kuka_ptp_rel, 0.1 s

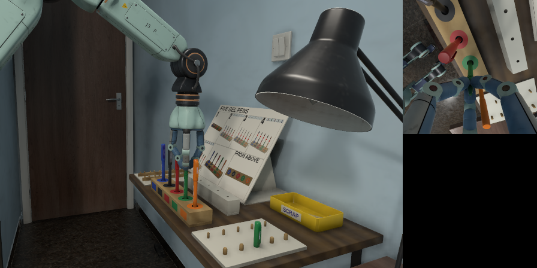R joints 9 15 97 2 57 56, 467 -70 129, -1 1 -100, 41 -91 -1, 4, tips 0 -9 146, 9 5 146, -9 5 146. Torso joints 155. Base. Camera 31 -698 309, 60 79 -13, 79 -61 2

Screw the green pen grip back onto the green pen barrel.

PTP_REL {A1 0.09, A2 0.02, A3 0.03, A4 0.24, A5 -0.07, A6 11.70}
GRIP(0.0)
